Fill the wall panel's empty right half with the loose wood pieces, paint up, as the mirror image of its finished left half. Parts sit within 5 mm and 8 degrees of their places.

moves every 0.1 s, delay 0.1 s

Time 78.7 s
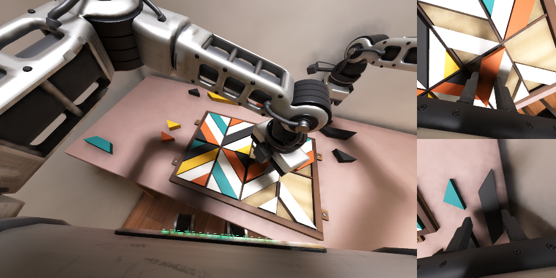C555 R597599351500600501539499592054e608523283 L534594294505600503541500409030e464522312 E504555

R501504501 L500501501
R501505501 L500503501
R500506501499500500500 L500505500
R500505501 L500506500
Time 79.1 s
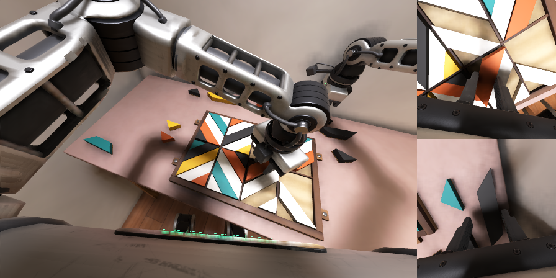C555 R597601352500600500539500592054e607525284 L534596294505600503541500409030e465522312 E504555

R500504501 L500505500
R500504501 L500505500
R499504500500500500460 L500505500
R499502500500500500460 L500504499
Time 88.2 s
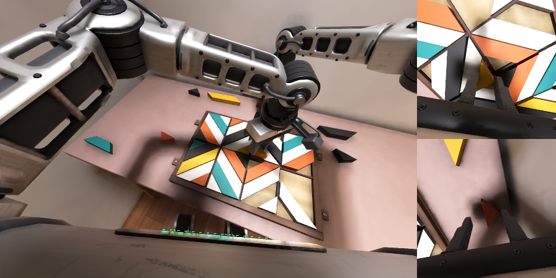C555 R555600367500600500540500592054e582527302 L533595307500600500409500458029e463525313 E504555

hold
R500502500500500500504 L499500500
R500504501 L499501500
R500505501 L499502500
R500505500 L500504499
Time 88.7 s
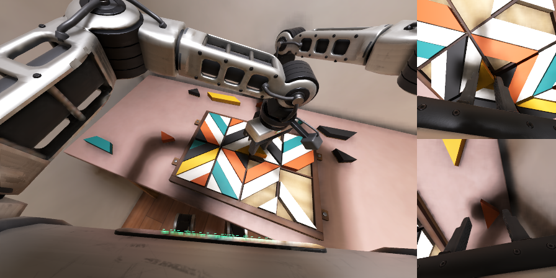C555 R555601367500600500540500592058e582527302 L533595307500600500409500458029e463525313 E504555

R500505500 L500505499
R500505500500501500500 L500505500
R500504500 L500505501
R500503500 L501504501
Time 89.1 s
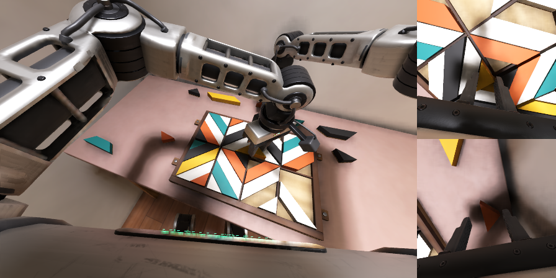C555 R555603367500600500541500591058e581529302 L533597307500600500409500458029e463527313 E504555

R500502500500500500460 L502504501
R500501500500500500460 L502505500
R500500500500500500463 L501505500
L500503500
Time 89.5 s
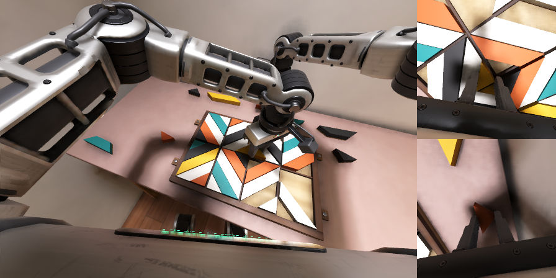C555 R555604367500600500541500591029e581529303 L534599307500600500409500458029e464528313 E504555

L499502500500500500510
L499501500500500500508
hold
hold
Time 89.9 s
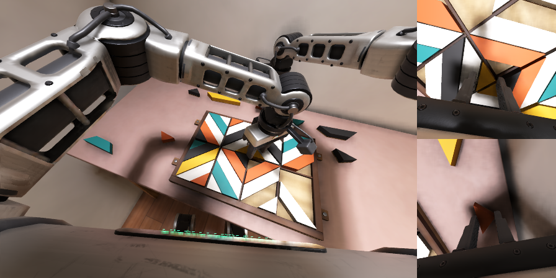C555 R555604367500600500541500591029e581529303 L534600307500600500409500458037e464528313 E504555

hold
hold
R500493500 L500495500
R499485500 L499490501500499500508
R498477498500501500500 L491485505500498500500
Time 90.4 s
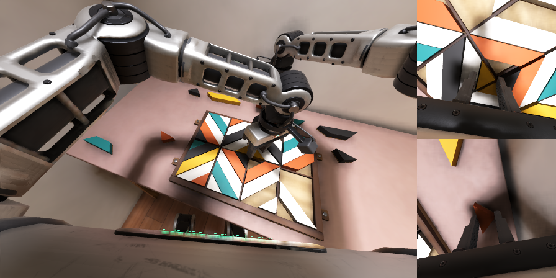C555 R555601367500600500541500591029e582527302 L533598307500600500409500458045e463527313 E504555

R495472495500502500500 L478483512500495500500
R487475487500506500500 L460485523500490500500
R479482480500510500500 L444489532500486500500
R471491472500514500500e505481494 L432494542500481500500
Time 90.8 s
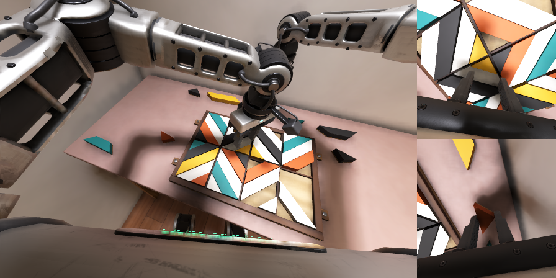C555 R551591363500600500547499588029e584522301 L521592315500600500415500448045e453524315 E504555

R465497466499517500500 L427498549500478500500
R463501463499517500500 L430500552499477501500
R465503465500516501500 L437500551499477501500
R472504472500514501500 L447500551500477501500
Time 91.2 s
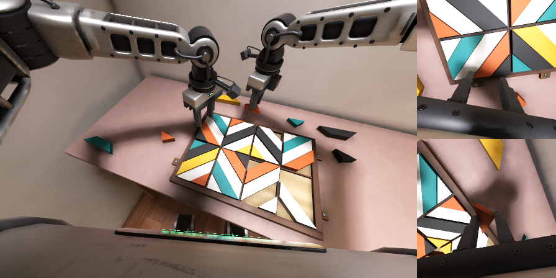C555 R536590348501600500567499575029e585515299 L490591336500600500436500423045e425523314 E504555

R480505480499511500500 L456501550501476501500
R489505489499506500500 L467501550500476500500
R495503496 L476501549500477500500
L486502546501478501500
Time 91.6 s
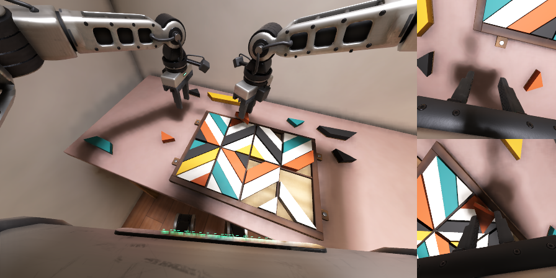C555 R528592340500600500576500565029e583513299 L471591361500600499472499404045e418525312 E504555

L493504542501480501500
L500507533501484500500
L504509524501488500500
L504509514501493500500
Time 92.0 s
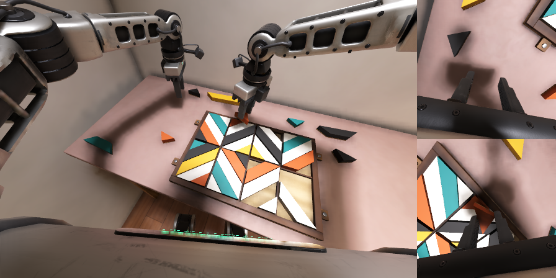C555 R528592341500600500576500565029e582513300 L469594374500600499495499400045e427529315 E504555

L503506506
L502503502
L501501500500500500500
hold
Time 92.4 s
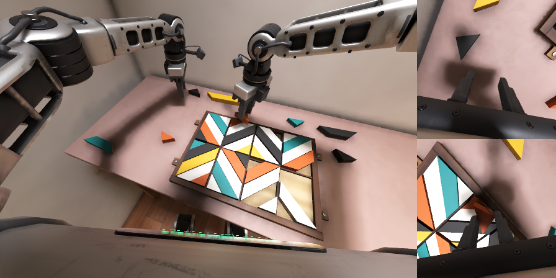C555 R528592341500600500576500565029e583513300 L470596377500600500499500400045e432531316 E504555

hold
B500500499
B500500490
B501500473
R501500499500501500500 L502500500 B501500456
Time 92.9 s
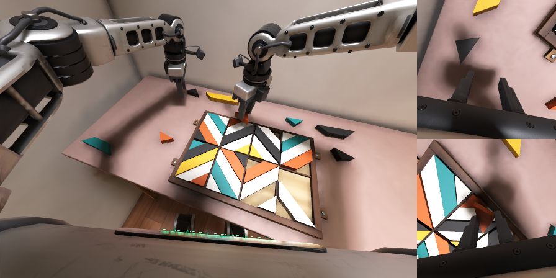C555 R528592341500600500576500565029e582513300 L470596377500600500500500400045e432531315 E504555

R502501500 L503500500 B501500444
B501500440
B501500442
L500500501 B501500451
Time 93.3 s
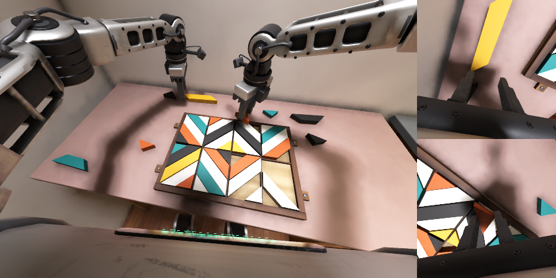C555 R529592341500600500576500564029e581513301 L470596377500600500500500400045e431531314 E504555

B501500465
L499500500 B501500484
R498500500 L497500500
L497500500
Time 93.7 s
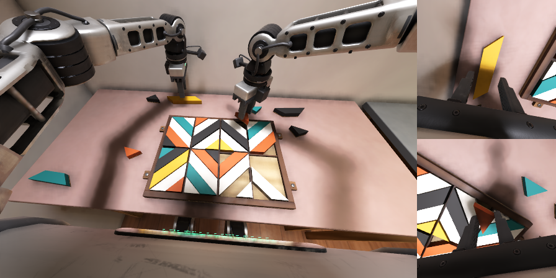C555 R528592341500600500576500564029e583513300 L470596377500600500500500400045e433531316 E504555

hold
hold
L500500500
R500502500 L500502500
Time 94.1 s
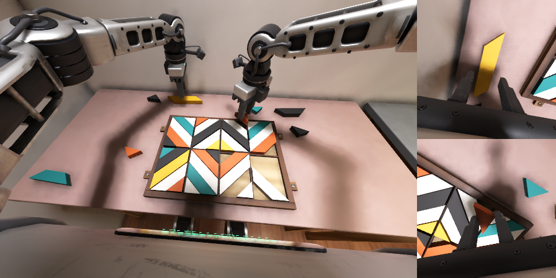C555 R528592341500600500576500564029e582513300 L470596377500600500500500400045e433531316 E504555

R501504499 L501504500
R502505499 L501505500
R502505499 L501505500
R502506499500501500500 L501506500
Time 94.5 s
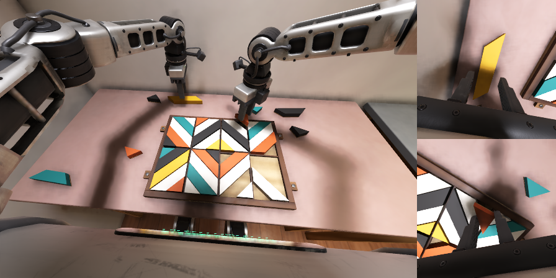C555 R529594340500600500576500564029e583514300 L470598377500600500500500400045e433532316 E504555

R502506499 L501506500
R501505500 L501505500
R500504500 L501505500
R500505500 L501505500
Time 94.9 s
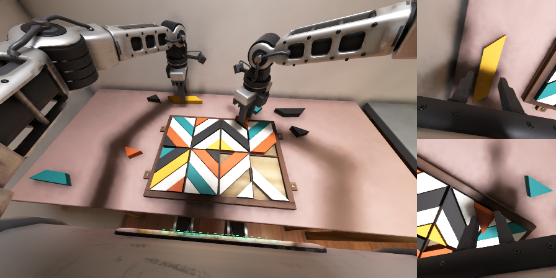C555 R529597340500600500577500564029e583515300 L471600377500600500500500400045e434533316 E504555

R500505500 L501505500
R499505499 L501505500
R498504498 L501505500
R498504499 L500505500
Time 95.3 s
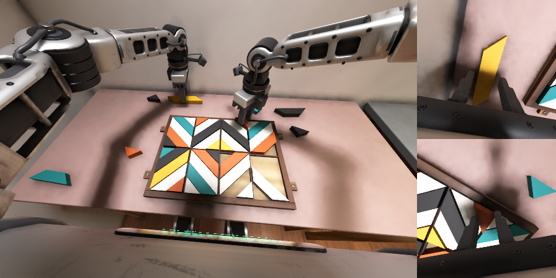C555 R529599340500600500577500564029e583516300 L471602377500600500500500400045e435535316 E504555

R499505500 L500505500
R500506500 L500504500500500500460
R500505500 L500501500500500500460
R500504500501500500510 L500500500500500500460
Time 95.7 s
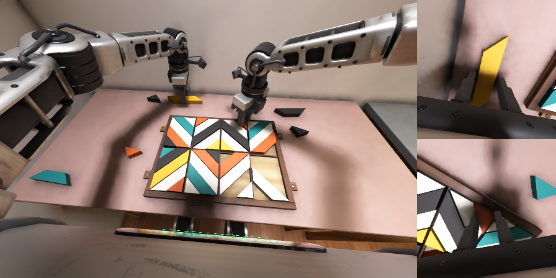C555 R529601339500600500577500564029e582518301 L471604377500600500500500400030e435535316 E504555

R500503500500500500508
hold
hold
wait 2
R500496500 L501491500
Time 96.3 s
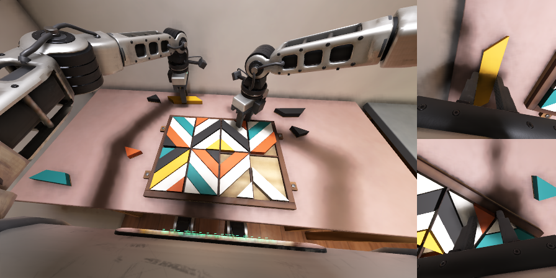C555 R529602340500600500577500564037e582518301 L471604377500600500500500400030e435536316 E504555

R501492500500501500508 L501481500
R504488501501504500500 L502471497500498500500
R508486503501510500500 L505467492500494500500
R515487506500519500500 L513470483500487500500
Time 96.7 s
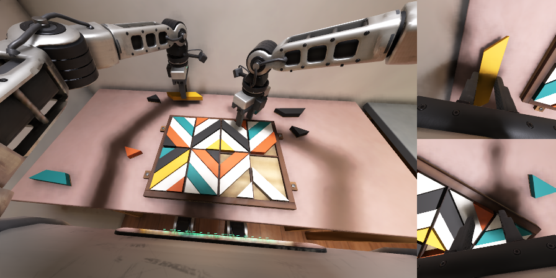C555 R529599340500600500579500562045e583516300 L472597376500600500501500400030e433531316 E504555

R522491508500528500500 L523478472500479501500
R526496510500537500500 L531488461501470501500
R527499512500543501500e509496494 L537496453501464500500
R523500514500544500500 L541500449501461500500
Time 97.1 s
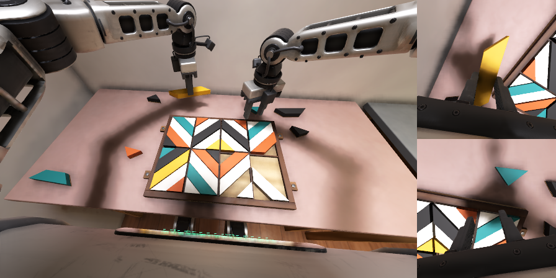C555 R540595344500600500599500517045e589514297 L483586362499600502538502407030e429523315 E504555

R520500514500545500500 L543500447500460500500
R515500514500546500500 L544500446501458500500e519487500
R512500515500547500500 L544500444501457499500e527486500
R507500515500547500500 L545500444501457499500
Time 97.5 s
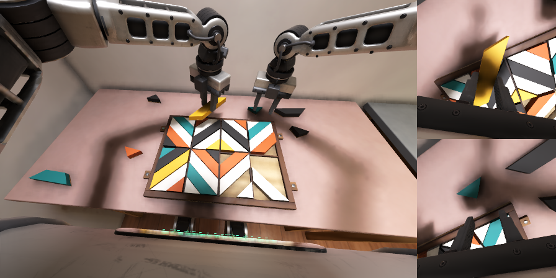C555 R548594350500600500586500450045e588514297 L502586338498600503584503446030e437517315 E504555

R503500515500547500500 L545500444501456499500
R498502515500545500500e489507508 L545500444502456499500
R494505514500542500500e487508509 L545500444502457499500
R493509512500535500500e487508508 L543503446501458499500
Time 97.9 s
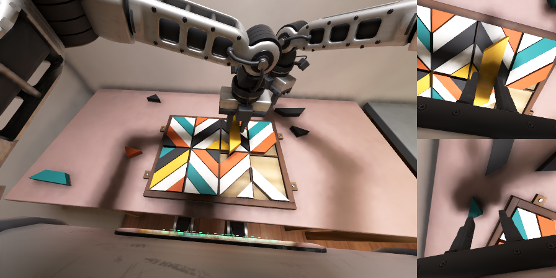C555 R549595356500600500541500409045e585515299 L519586317497600504600503500030e451513314 E504555

R494512509500526500500 L540507450501461499500
R496512505500516500500 L532512460502468499500
R498508503501507500500 L524515470501476499500
R499504501501502500500 L514514483501485499500
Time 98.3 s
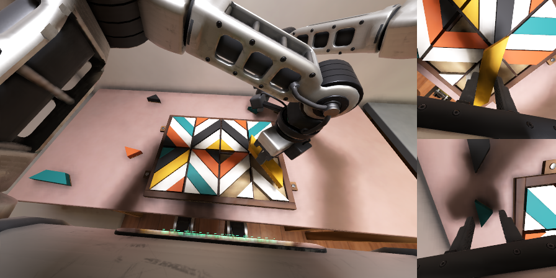C555 R546599360500600499501499400045e580518302 L536590295496600505585501553030e471512307 E504555

R499502500 L507511492500493499500
L502506498
L500502500
hold
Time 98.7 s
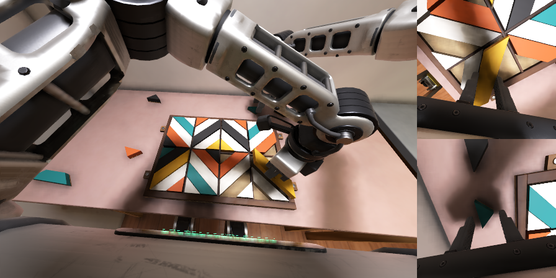C555 R546601360500600500499500400045e580519302 L540594290496600505576500565030e477514305 E504555

hold
R501501500
R501503500 L500500501
R501504500 L500501501
R501505501 L500504501
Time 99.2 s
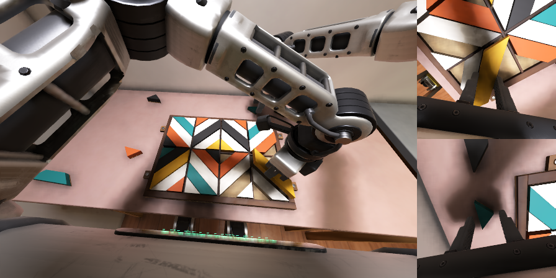C555 R546601360500600500499500400045e580519302 L540595290496600505576500565030e477514305 E504555

R501505501 L500505500
R501505500 L500505500
R500504500 L500505500
R500503500 L500506500
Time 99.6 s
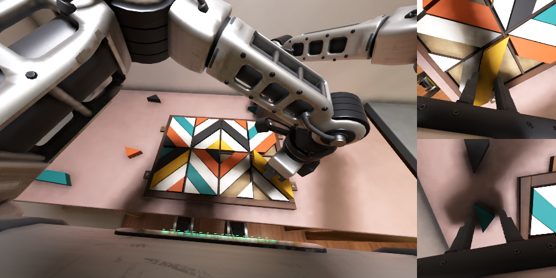C555 R546603360500600500499500400045e580520302 L540597290496600505576500565030e477515305 E504555

R500502500499500500460 L500505500
R500502500499500500460 L499504499
R499501500500500500460 L499504498
R500500500500500500490 L500503498
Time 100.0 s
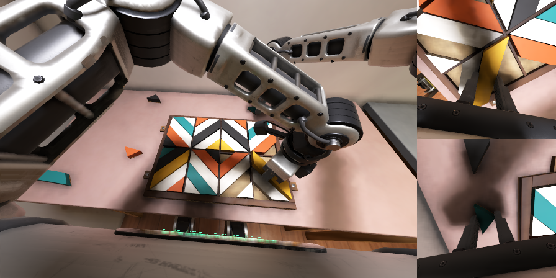C555 R546604360500600500499500400029e579521303 L540599290496600505576500565030e478516305 E504555

R500500500500500500490 L501502498
R500500500500500500490 L502501499
L501501499
L501502500498499499500
